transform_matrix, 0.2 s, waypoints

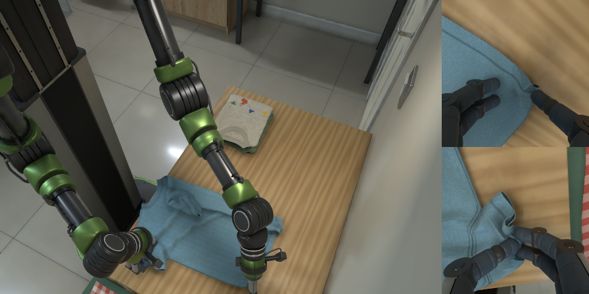R 300 -229 815, 0 3 -100, -12 -99 -2, 0, tips 0 -4 140, 12 7 144, -12 7 144. L 575 -138 811, -1 1 -100, 50 -87 -1, 36, tips 0 27 145, 12 -26 146, -12 -26 147. Base. Camera 642 -437 1805, -26 53 -81, 90 44 -1
right matrix: 0.993 -0.120 -0.004 0.300 -0.120 -0.993 0.025 -0.229 -0.007 -0.024 -1.000 0.815; gripper: 0.000; thumb: 0.000 -0.004 0.140; index: 0.012 0.007 0.144; middle: -0.012 0.007 0.144
left matrix: 0.866 0.500 -0.014 0.575 0.500 -0.866 0.009 -0.138 -0.008 -0.015 -1.000 0.811; gripper: 0.036; thumb: 0.000 0.027 0.145; index: 0.012 -0.026 0.146; middle: -0.012 -0.026 0.147
base: 0.000 0.000 0.000

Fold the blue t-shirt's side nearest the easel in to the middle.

right thumb: 0.000 0.015 0.129; index: 0.012 -0.011 0.135; middle: -0.012 -0.011 0.135
left matrix: 0.866 0.500 -0.014 0.575 0.500 -0.866 0.009 -0.137 -0.007 -0.015 -1.000 0.808; gripper: 0.037; index: 0.012 -0.027 0.146; middle: -0.012 -0.027 0.147
